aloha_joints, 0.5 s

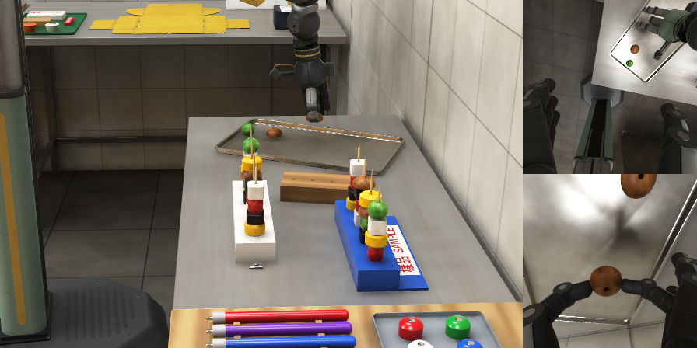R joints 74 32 -98 71 -65 -14 56, 626 -236 69, 15 -3 -99, 31 95 2, 31, tips 0 -29 129, 23 81 144, 0 20 131, -23 81 143. L joints 127 1 -110 92 -70 36 -89, 483 -54 404, 0 0 -100, 0 -100 0, 126, tips 0 76 145, 23 -74 147, 0 -74 147, -23 -74 147. Torso joints 849. Base. Camera 111 -2166 717, 18 91 -37, 98 -19 0
[2.209, 0.019, -1.911, 1.612, -1.217, 0.623, -1.547, 1.00, 0.000, 0.076, 0.145, 0.023, -0.074, 0.147, 0.000, -0.074, 0.147, -0.023, -0.074, 0.147, 1.299, 0.555, -1.709, 1.238, -1.126, -0.241, 0.971, 0.25, 0.000, -0.029, 0.129, 0.023, 0.081, 0.144, 0.000, 0.020, 0.131, -0.023, 0.081, 0.143, 0.849, 0.000, 0.000, 0.000]

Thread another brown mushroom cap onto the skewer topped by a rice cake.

[2.210, 0.019, -1.911, 1.612, -1.217, 0.624, -1.548, 1.00, 0.000, 0.076, 0.145, 0.023, -0.074, 0.147, 0.000, -0.074, 0.147, -0.023, -0.074, 0.147, 1.403, 0.896, -1.752, 1.545, -1.134, -0.181, 0.739, 0.13, 0.000, -0.025, 0.127, 0.023, 0.080, 0.144, 0.000, 0.014, 0.128, -0.023, 0.081, 0.143, 0.849, 0.000, 0.000, 0.000]
